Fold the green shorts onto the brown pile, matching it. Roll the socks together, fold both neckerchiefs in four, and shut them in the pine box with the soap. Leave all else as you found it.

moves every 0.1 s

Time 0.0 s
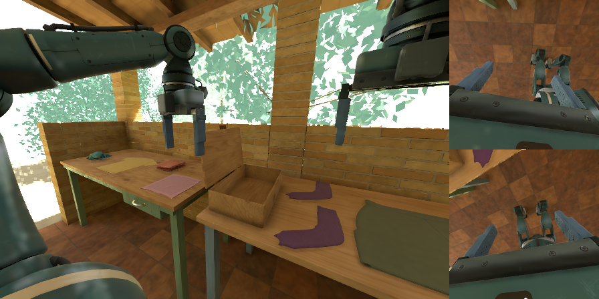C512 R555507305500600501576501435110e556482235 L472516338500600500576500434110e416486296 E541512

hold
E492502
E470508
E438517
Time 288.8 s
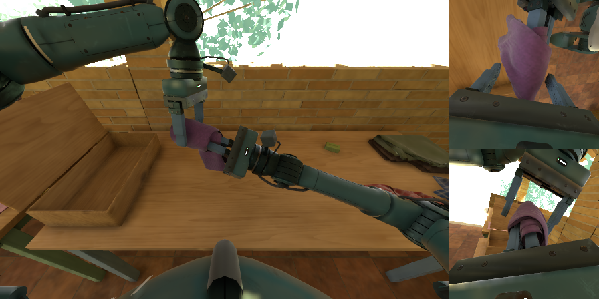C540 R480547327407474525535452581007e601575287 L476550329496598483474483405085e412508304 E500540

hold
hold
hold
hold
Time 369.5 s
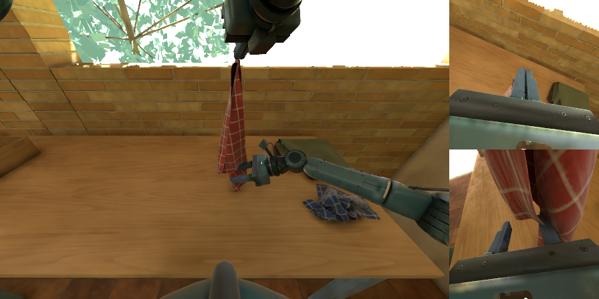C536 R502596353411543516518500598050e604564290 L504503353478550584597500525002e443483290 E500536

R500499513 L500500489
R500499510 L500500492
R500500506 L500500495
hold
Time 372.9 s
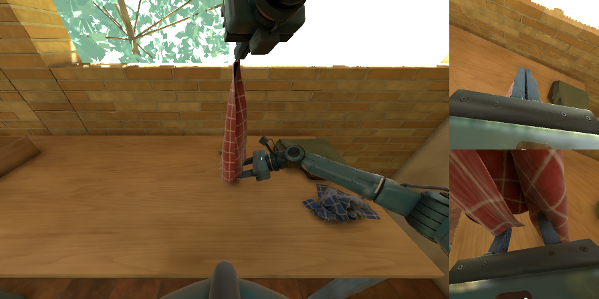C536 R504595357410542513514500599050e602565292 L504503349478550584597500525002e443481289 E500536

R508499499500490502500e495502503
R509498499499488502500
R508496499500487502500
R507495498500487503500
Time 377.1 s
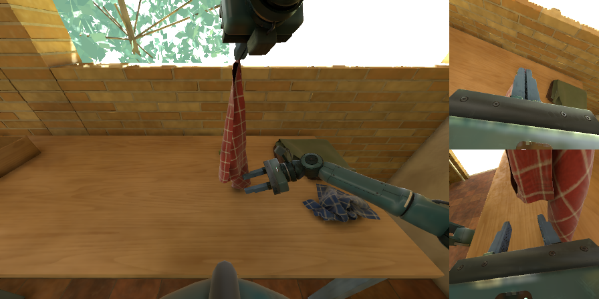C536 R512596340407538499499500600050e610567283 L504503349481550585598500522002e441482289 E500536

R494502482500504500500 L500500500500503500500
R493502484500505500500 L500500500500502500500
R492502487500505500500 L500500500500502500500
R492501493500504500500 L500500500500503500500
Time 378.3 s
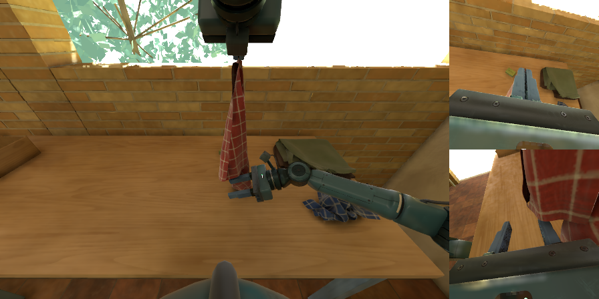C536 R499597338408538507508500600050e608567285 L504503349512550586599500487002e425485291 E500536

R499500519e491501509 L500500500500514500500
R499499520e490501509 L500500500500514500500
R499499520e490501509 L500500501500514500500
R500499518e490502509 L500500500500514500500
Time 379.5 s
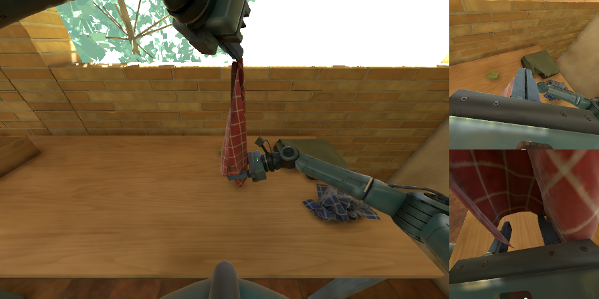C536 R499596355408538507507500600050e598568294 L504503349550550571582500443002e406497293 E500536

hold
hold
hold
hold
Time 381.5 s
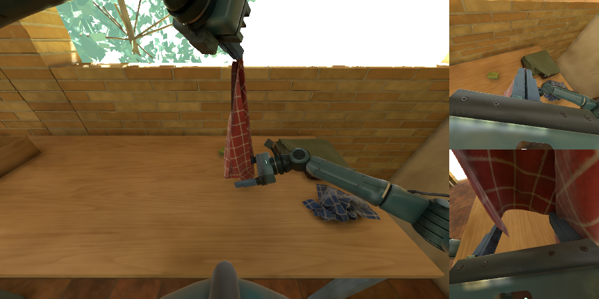C536 R506594351408538507508500600089e604567289 L504503349550550571582500443002e406497293 E500536

R505496495
R503498496
R502499498
hold
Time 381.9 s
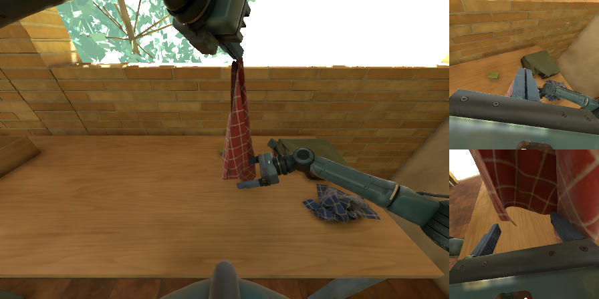C536 R507593349408538507508500600094e606566287 L504503349550550571582500443002e406497293 E500536

hold
hold
hold
hold
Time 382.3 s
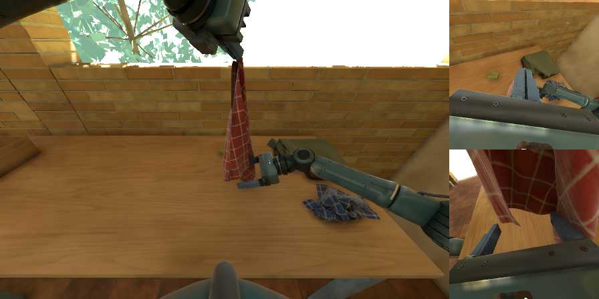C536 R507593349408538507508500600094e606566287 L504503349550550571582500443002e406497293 E500536

hold
hold
hold
hold
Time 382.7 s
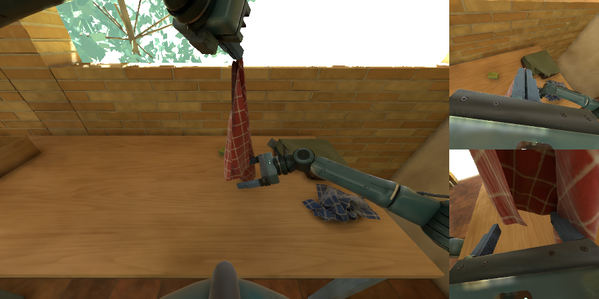C536 R507593349408538507508500600094e606566287 L504503349550550571582500443002e406497293 E500536

hold
hold
hold
hold
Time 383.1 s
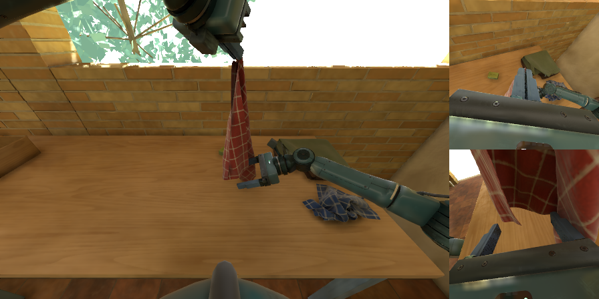C536 R507593349408538507508500600094e606566287 L504503349550550571582500443002e406497293 E500536

hold
hold
hold
hold
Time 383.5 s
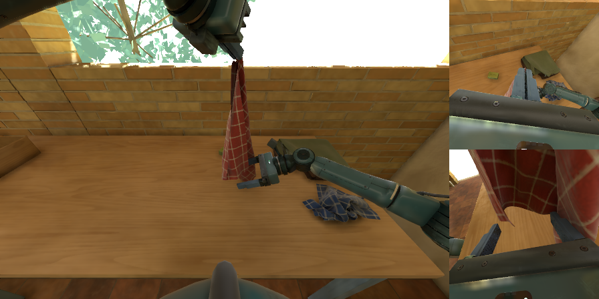C536 R507593349408538507508500600094e606566287 L504503349550550571582500443002e406497293 E500536

R499498500
R499496500
R498493500
R498490499
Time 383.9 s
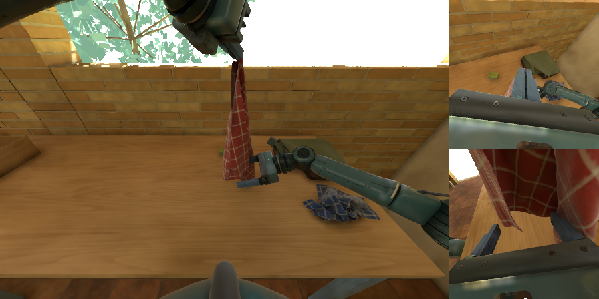C536 R507591349408538507508500600094e606566288 L504503349550550571582500443002e406497293 E500536

R497489499
R497490500e500493503
R497492500e500494503
R498494500e500496502
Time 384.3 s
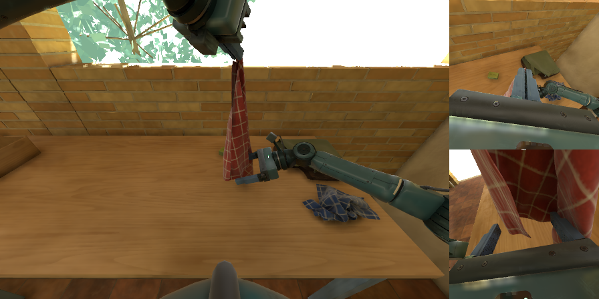C536 R506587349408538507508500600094e606563288 L504503349550550571582500443002e406497293 E500536

Re500499501
hold
hold
hold
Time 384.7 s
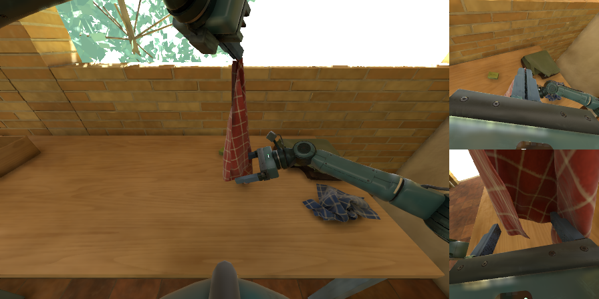C536 R505587349408538507508500600094e606563289 L504503349550550571582500443002e406497293 E500536

hold
R500500500500500501488
R500500501500500501476
R500500502
R500500502500500500475
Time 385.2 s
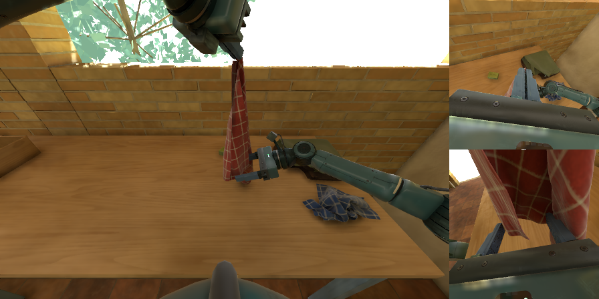C536 R505587349407537507508500600074e606563289 L504503349550550571582500443002e406497293 E500536

hold
hold
R500500501500500500490
R500500501500500500490
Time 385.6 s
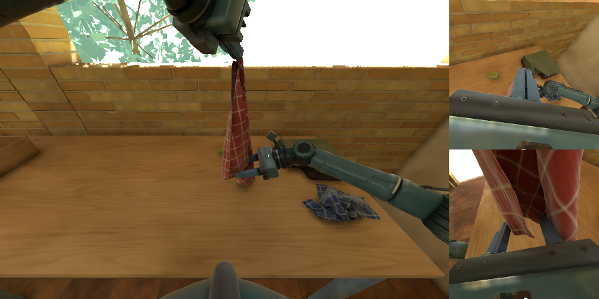C536 R505587350407537507508500600050e606563289 L504503349550550571582500443002e406497293 E500536

R500500501500500500497
hold
hold
R500500500500500500497
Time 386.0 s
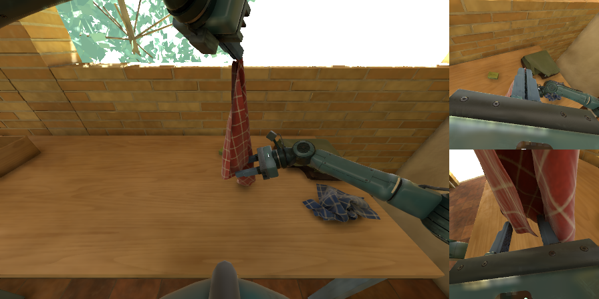C536 R505587350407537507508500600047e606563289 L504503349550550571582500443002e406497293 E500536

hold
hold
R500500500500500500490
hold
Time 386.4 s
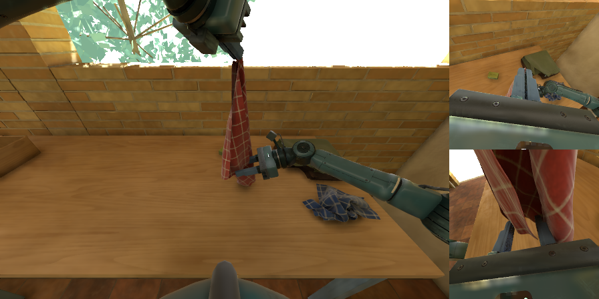C536 R505587350407537507508500600035e606563289 L504503349550550571582500443002e406497293 E500536

R500500501
hold
hold
R500500500500500500490
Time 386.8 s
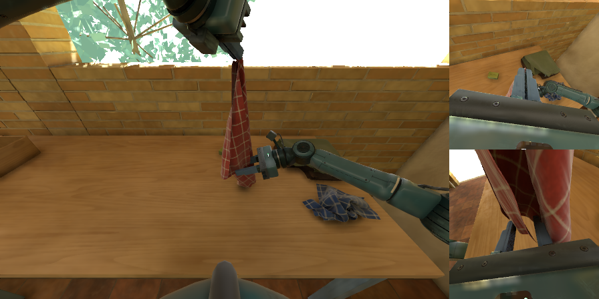C536 R505587350407537507508500600034e606563289 L504503349550550571582500443002e406497293 E500536

hold
R501500500500500500497
hold
hold
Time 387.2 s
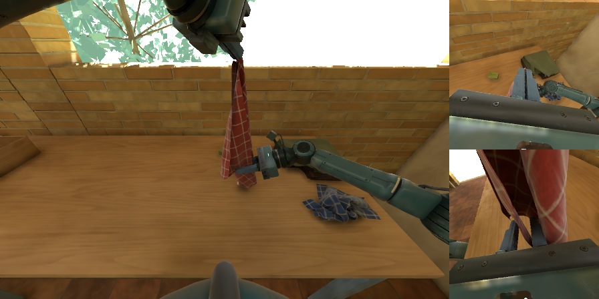C536 R506587350407537507508500600022e606563289 L504503349550550571582500443002e406497293 E500536

hold
R500500500500500499490
R500500500500500499490
R500500500500500500496
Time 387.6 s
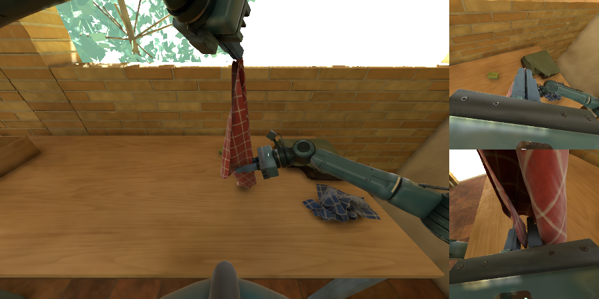C536 R506587350408538507508500600012e606563289 L504503349550550571582500443002e406497293 E500536

hold
hold
hold
R499500500500500500495
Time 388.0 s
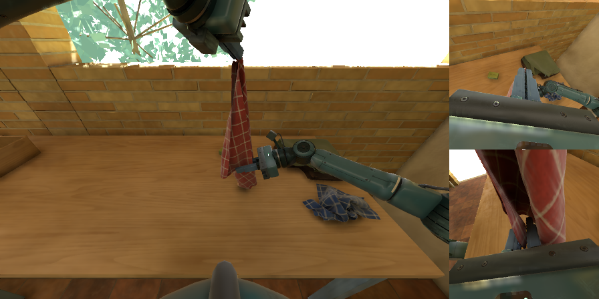C536 R506587350408538507508500600010e606563289 L504503349550550571582500443002e406497293 E500536

R499500500500500500495
hold
hold
hold
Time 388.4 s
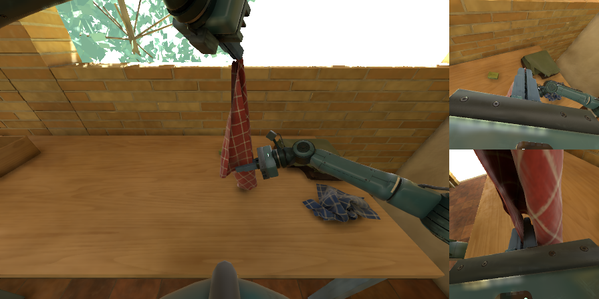C536 R506587350408538507508500600002e606563289 L504503349550550571582500443002e406497293 E500536

hold
hold
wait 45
R502499500501500499500 L498500500500498499500
R503497500502499498500 L494500501499495498500
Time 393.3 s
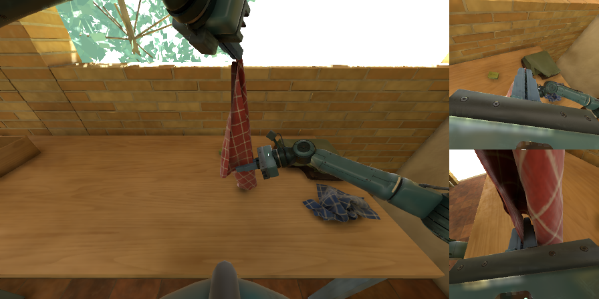C536 R506586350408538507508499600002e606563289 L503503349549549572583499444002e406497293 E500536

R504493500504499496500 L490500501498492497500
R505491501505499495500 L486500501498489495500
R507489501507499494500 L483500500498486494500
R507487500507499493500 L480500500497483494500
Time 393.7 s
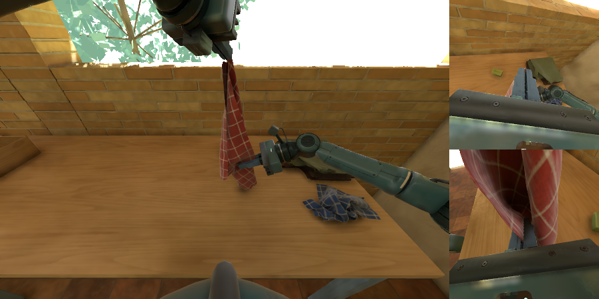C536 R508582351411545510506490599002e607559289 L497503350539549578591491460002e405496291 E500536

R507486500508499493500 L478499500497483493500
R506485499508498493500 L478500500497483493500e496493492
R506485500508498492500 L477500500497483493500e497492492
R506484500507499492500 L477500499497483493500
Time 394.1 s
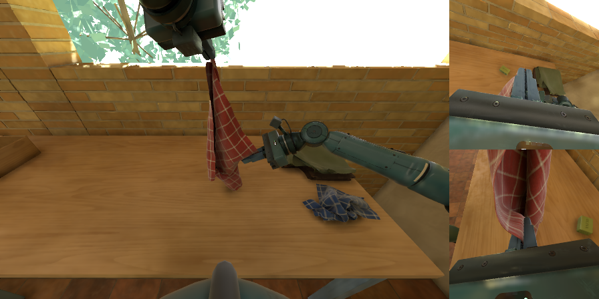C536 R511576351416553514502478597002e609553289 L487503349523549584597480485002e403494288 E500536

R505484500507501492500 L477502499496485491500
R504484499508502492500e505478499 L476503499496486489500
R504483499508503491500e505478498 L475505498495487488500
R505481498507504490500 L475507497495488487500
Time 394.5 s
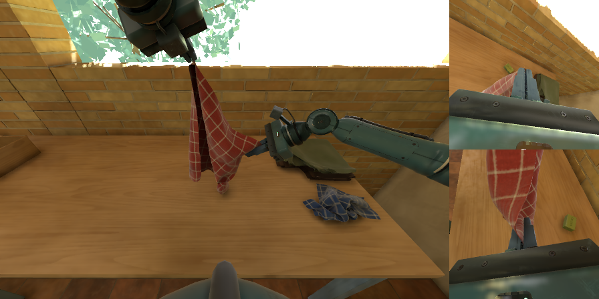C536 R513569350425561523502466594002e611545289 L477505349514551585593463506002e399495286 E500536

R504480497507504490500 L475509498495489487500
R504481497507504491500 L475512498495489487500
R504480497507503491500 L474512498495488486500
R504479497507503491500 L474513497495488486500e482511490
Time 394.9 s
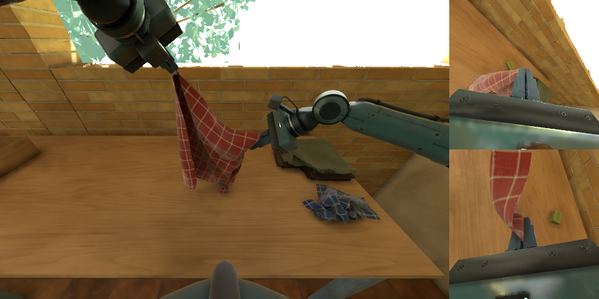C536 R515560349435568534501456590002e612537288 L466510348511555583581446525002e391500283 E500536

R503477497508504490500 L474514497495488487500e482511489
R502476497508505490500 L474513497495488487500e483512490
R500474498507505490500 L474514497495488488500e484512490
R497472498506506490500 L474515497496487488500
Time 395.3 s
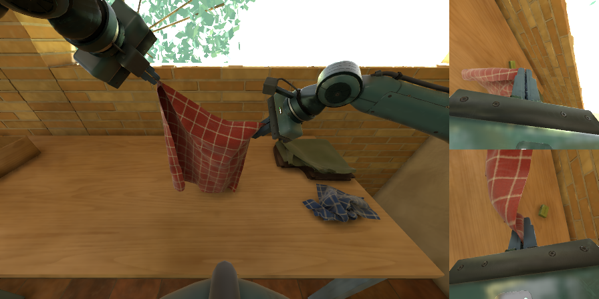C536 R516549348449572546501446584002e610529289 L455515346507559581563435542002e384505279 E500536

R495470499507507490500 L474517497496486488500
R493468499507507490500e483470508 L474518497495486489500
R492470499506506491500 L476517497496488490500
R492473499505505492500 L479515497497490491500
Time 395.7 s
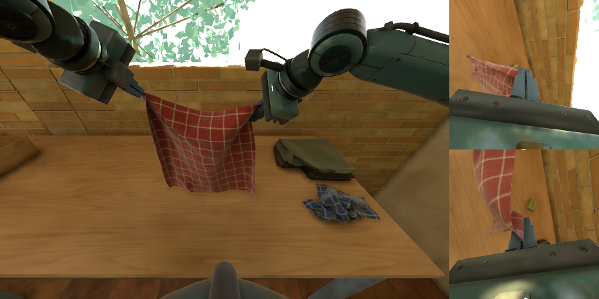C536 R513536347464573558501439579002e603517293 L444522345502562578543429556002e378510275 E500536

R494479499504504495500 L485512498497492493500
R496485499503503496500 L490508499498494495500
R498492500 L495504499
hold
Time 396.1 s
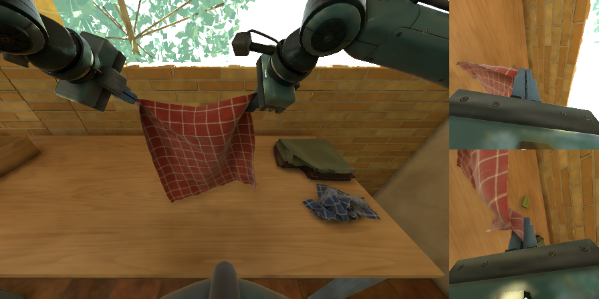C536 R511531347470573561500436577002e598511295 L440526344500564577534428560002e375513272 E500536

hold
hold
hold
hold
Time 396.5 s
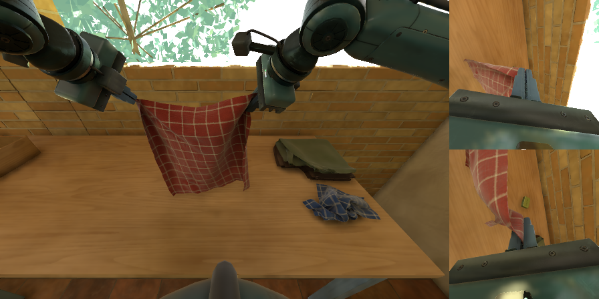C536 R511531347469573561500436577002e598511295 L440526344500564577534428560002e375513272 E500536

hold
hold
hold
hold
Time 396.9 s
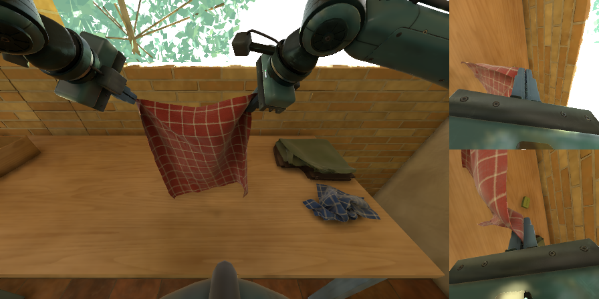C536 R511531347469573561500436577002e598511295 L440525344500564577535428560002e375513272 E500536

hold
hold
hold
hold
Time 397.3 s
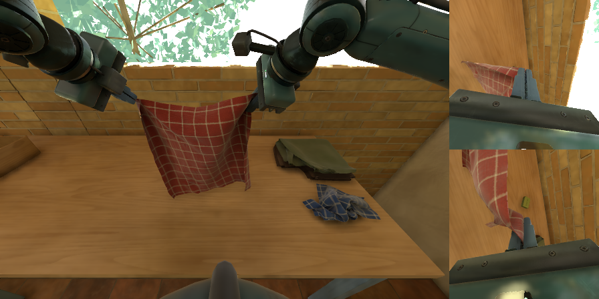C536 R511531347469573561500436577002e598511295 L440525344500564577535428560002e375513272 E500536

hold
hold
hold
hold
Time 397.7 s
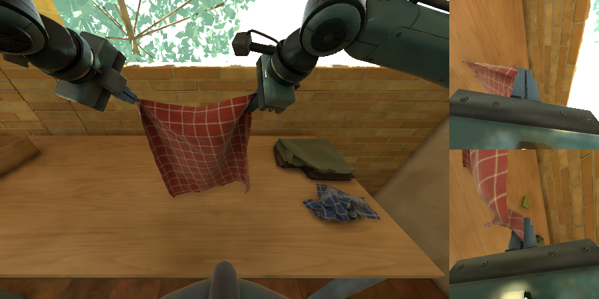C536 R511531347469573561500436577002e598511295 L440525344500564577535428560002e375513272 E500536

hold
hold
hold
hold
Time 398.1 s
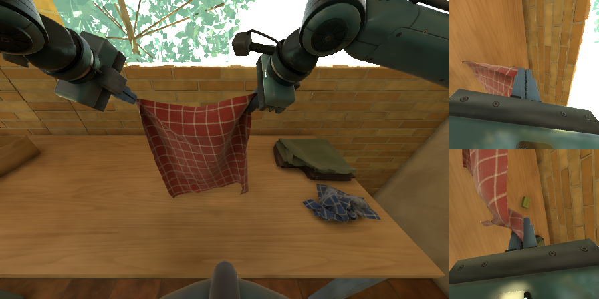C536 R511531347469573561500436577002e598511295 L440525344500564577535428560002e375513272 E500536

hold
hold
hold
hold
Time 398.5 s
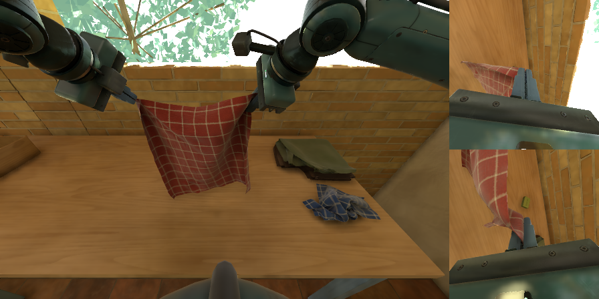C536 R511531347469573561500436577002e598511295 L440525344500564577535428560002e375513272 E500536

hold
hold
hold
hold
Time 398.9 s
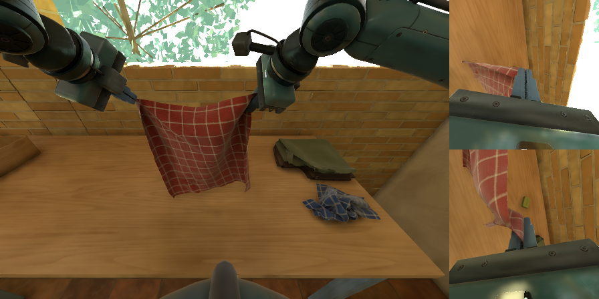C536 R511531347469573561500436577002e598511295 L440525344500564577535428560002e375513272 E500536

hold
hold
hold
hold
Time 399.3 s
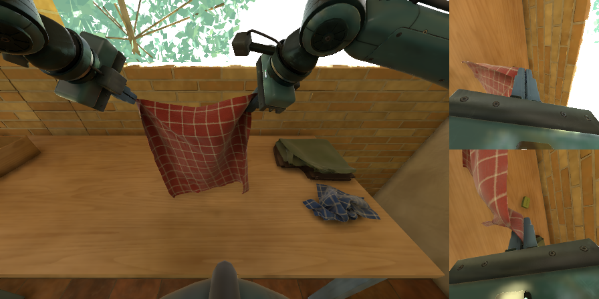C536 R511531347469573561500436577002e598511295 L440525344500564577535428560002e375513272 E500536

hold
hold
hold
R502501499500501499500 L499500499
R503502497499502497500 L499500497499500499500
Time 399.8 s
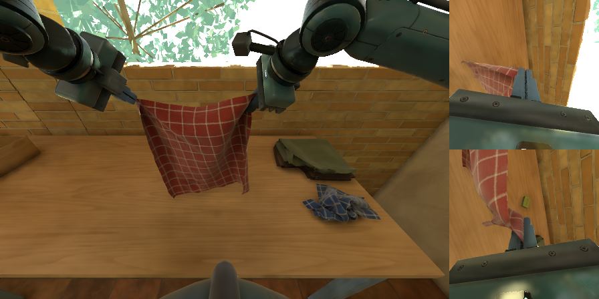C536 R511531346470573561500436577002e598511294 L440526344500564577535428560002e375513272 E500536

R504502494498504495500 L498500494499500498500
R505503491497505493500 L497500491499501498500
R506504490497506492500 L497499491499501498500
R507504491497506492500 L497499491499500498500
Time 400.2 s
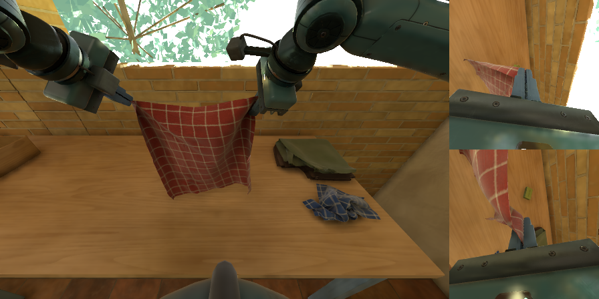C536 R513532343481578560500439579002e595508295 L439525341503565576533428561002e373515270 E500536

R507503491497506492500 L497500491498500498500
R506503491497506493500 L497500491498501498500
R505503493498505494500 L497500493499501498500
R504502495498503496500 L498500496
